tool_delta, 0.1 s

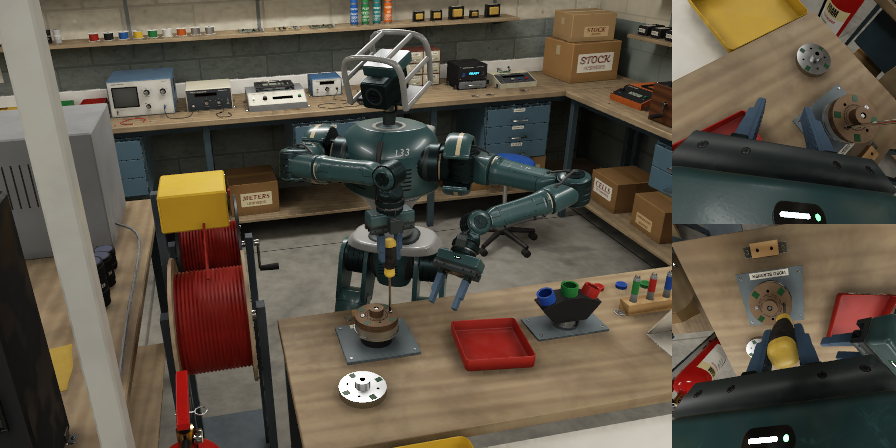R 107 714 1372, 0 100 0, 95 0 30, 29. L 232 802 1296, -43 71 -56, -79 0 61, 50. Base. Camera 962, -1 42 91, 100 3 0

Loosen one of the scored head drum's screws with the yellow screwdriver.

R498499503500500438471 L500500500 B500500500
